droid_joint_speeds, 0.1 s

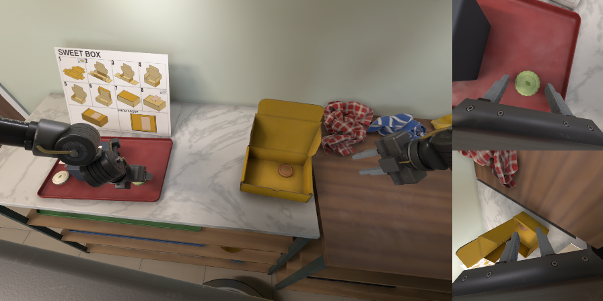R joints 88 62 -97 120 -51 -9 13, 512 -281 181, 34 39 -85, -66 -54 -51, 34. L joints 81 59 -123 122 -42 -47 -32, 436 377 29, 42 7 -91, 17 -99 0, 74. Torso joints 822. Base. Head 11 53. Camera 124 14 670, 59 11 -80, 19 -98 0

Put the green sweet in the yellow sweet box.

[0.00, -0.01, 0.00, -0.02, 0.00, 0.01, -0.01, 0.69, 0.00, -0.01, 0.00, -0.01, -0.01, 0.01, 0.01, 0.33, 0.000, 0.000, 0.000, 0.00, 0.00, 0.00]
